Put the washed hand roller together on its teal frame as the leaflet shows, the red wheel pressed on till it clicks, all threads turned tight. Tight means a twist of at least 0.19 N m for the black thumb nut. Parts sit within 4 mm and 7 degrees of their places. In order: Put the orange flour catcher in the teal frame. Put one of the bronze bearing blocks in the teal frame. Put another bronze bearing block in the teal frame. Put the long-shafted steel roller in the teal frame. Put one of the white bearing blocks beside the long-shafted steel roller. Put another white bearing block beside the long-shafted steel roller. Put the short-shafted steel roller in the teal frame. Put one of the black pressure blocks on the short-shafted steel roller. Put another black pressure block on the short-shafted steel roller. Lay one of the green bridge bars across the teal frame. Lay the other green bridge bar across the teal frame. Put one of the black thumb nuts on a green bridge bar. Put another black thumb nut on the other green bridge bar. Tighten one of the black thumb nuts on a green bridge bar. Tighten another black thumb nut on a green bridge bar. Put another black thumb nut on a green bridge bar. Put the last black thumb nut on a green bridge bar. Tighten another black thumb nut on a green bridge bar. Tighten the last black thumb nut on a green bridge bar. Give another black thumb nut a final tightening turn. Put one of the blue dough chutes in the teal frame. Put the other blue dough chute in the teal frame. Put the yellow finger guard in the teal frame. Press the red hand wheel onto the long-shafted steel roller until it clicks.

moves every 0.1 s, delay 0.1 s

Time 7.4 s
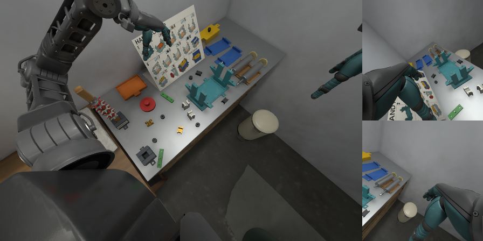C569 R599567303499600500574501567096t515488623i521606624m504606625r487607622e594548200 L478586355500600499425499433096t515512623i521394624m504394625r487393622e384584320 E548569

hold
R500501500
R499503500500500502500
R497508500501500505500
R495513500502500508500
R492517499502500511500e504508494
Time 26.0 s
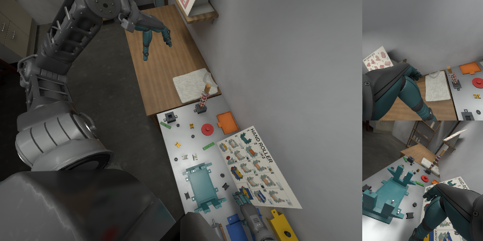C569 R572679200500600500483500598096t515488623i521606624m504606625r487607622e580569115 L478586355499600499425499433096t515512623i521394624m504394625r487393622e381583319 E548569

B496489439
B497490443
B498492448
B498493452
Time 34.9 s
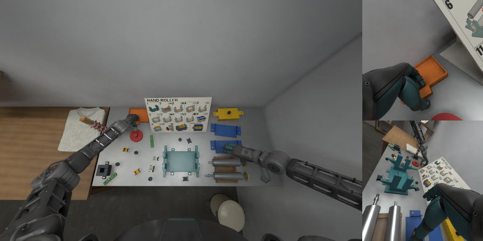C569 R575679265500600500415500553096t515488623i521606624m504606625r487607622e644569210 L414724331501600500497500400037t515479624i521427625m504427625r488426622e390621238 E500569

hold
Lt500495500i500504500m500504500r500505500
hold
Lt500495500m500504500r500505500
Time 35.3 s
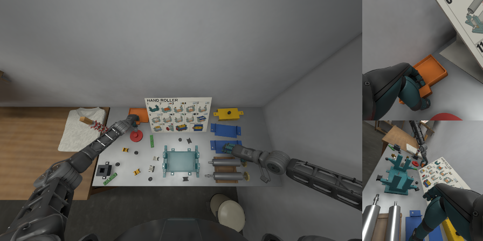C569 R575679265500600500415500553096t515488623i521606624m504606625r487607622e644569209 L414725331501600500497500400033t515477624i521428625m504429625r488429622e391622238 E500569

Lt500496500i500504500m500504500r500505500
Lt500496500i500504500m500504500r500505500
Lt500496500i500504500m500504500r500505500
Lt500501500i500504500m500504500r500505500
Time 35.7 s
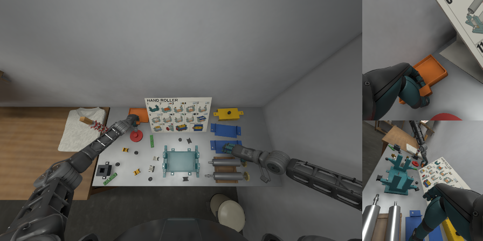C569 R575679265500600500415500553096t515488623i521606624m504606625r487607622e644569209 L414725331501600500497500400025t515473625i521432625m504434625r488435622e391622238 E500569

Li500505500m500504500r500501500
Li500505500m500499500
Li500505500
Li500505500
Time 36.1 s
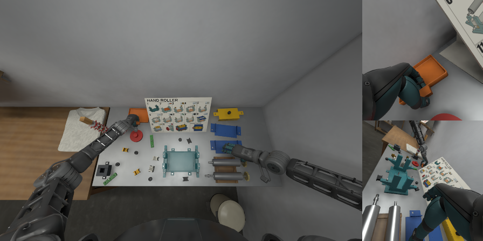C569 R575679265500600500415500553096t515488623i521606624m504606625r487607622e644569209 L414725331501600500497500400024t515475625i521436626m504435625r488436622e391622238 E500569

Lt500497500i500501500m500501500r500501500
Lt501488497i500506498m500504499r500502499
Lt502478494i499511496m500506498r500503499
L500499498t502473491i499515495m500507498r500504499
L500486499m500506498
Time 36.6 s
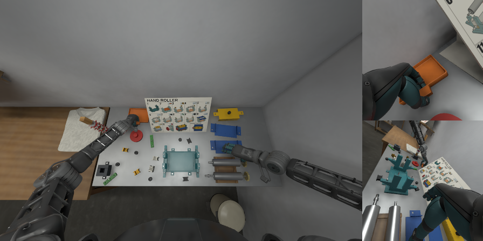C569 R575679265500600500415500553096t515488623i521606624m504606625r487607622e644569209 L414725331501600500497500400020t515472624i521437625m504437625r487437622e391622238 E500569

L499469500i500516494m500507497
L499449502r501505499e471475492
L500435501e467469491
L501429501e469466491
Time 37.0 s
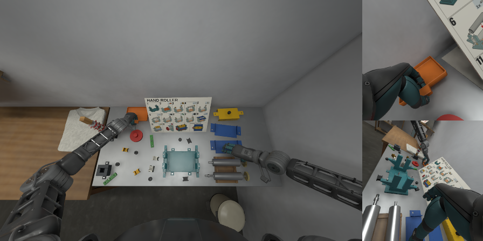C569 R575679265500600500415500553096t515488623i521606624m504606625r487607622e644569210 L414714330501600500497500400019t516471624i522437626m504437625r487437622e384617235 E500569

L501430500500500500500e473467492
L503430500e477467494
L504430501e480469494
L507430501e484471497
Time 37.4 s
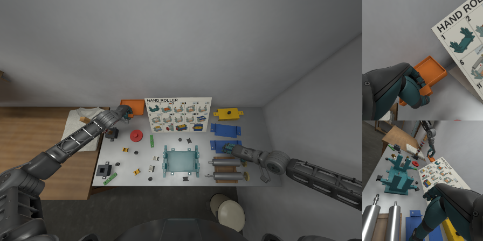C569 R575679265500600500415500553096t515488623i521606624m504606625r487607622e644569210 L414685331500600500497500400019t516472624i522437626m504437625r488438622e372603232 E500569

L511432499
L518440496
L525452492
L536468484500499500500
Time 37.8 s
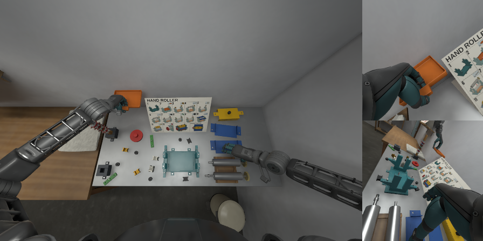C569 R575679265500600500415500553096t515488623i521606624m504606625r487607622e644569209 L419657330500600500497500400019t516472624i522437626m504437625r488438622e367593231 E500569

L545482476
L552496468
L554505462
L553512458e513521506
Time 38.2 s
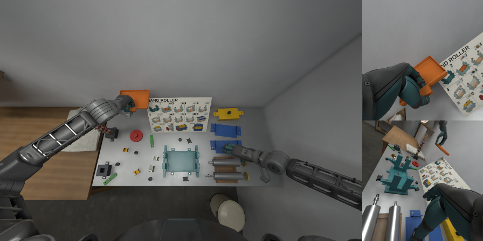C569 R575679265500600500415500553096t515488623i521606624m504606625r487607622e644569210 L439649319500600500498500400019t516472624i522437626m504437625r488438622e370597234 E500569

L552516456t500475491m501507498r500505498e516525506
L550517455500499499500e519529505
L548519454e523533503
L546520453e526533501
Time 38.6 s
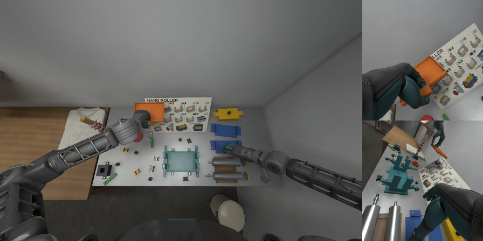C569 R575679265500600500415500553096t515488623i521606624m504606625r487607622e644569210 L458654302501600500498500400019t516472624i522437626m504437625r487438622e376606236 E500569

L545521452e529534499
L544521451e531534497
L542522450e533534493
L540524449e534532489
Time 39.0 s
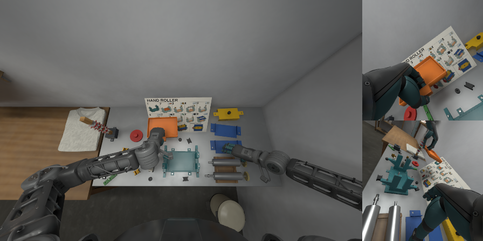C569 R575679265500600500415500553096t515488623i521606624m504606625r487607622e644569210 L477663282501600500499500400019t516472624i522437626m505437625r487438622e387620236 E500569

L538526448500499500500e534530486
L535528447e532527483
L531530448e529523480
L524537453e523518479
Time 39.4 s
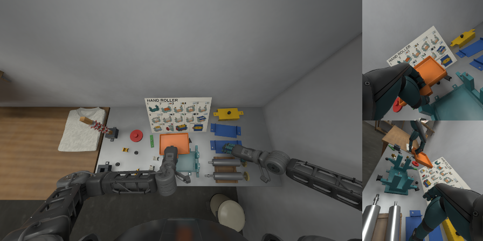C569 R575679265500600500415500553096t515488623i521606624m504606625r487607622e644569210 L493673261501600500500500400019t516472624i522437626m505437625r487438622e401633230 E500569

L517544460e516513480
L509553473e510509483
L504560484e508506487
L501562493t499475491e508505492
